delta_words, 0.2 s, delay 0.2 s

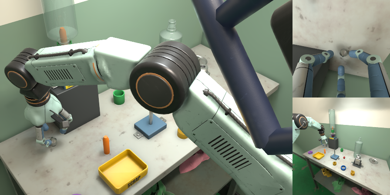R -256 653 622, 2 99 15, -94 7 -35, 43, tips 0 -30 147, 26 15 147, -26 15 147. Base. Camera 705, 2 64 77, 100 -3 0

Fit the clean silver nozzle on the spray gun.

R left 2 down 28 near 1 open 1t500500500i500500500m500501500 B500500500
